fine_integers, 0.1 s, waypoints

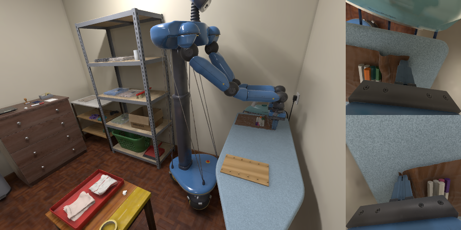R 611 3 893, -1 0 -100, -100 -2 1, 2. L 603 166 893, -2 0 -100, 100 2 -2, 0. Base. Camera 535 -1164 1476, -50 76 -41, 85 52 -8
61101,293,89251,22403,-21893,-108,174,60310,16641,89257,-21858,-22384,180,0,0,0,0

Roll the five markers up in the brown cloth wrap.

60812,233,88717,22386,-21897,-249,403,60179,16682,88867,-21867,-22376,204,700,-13,25,10
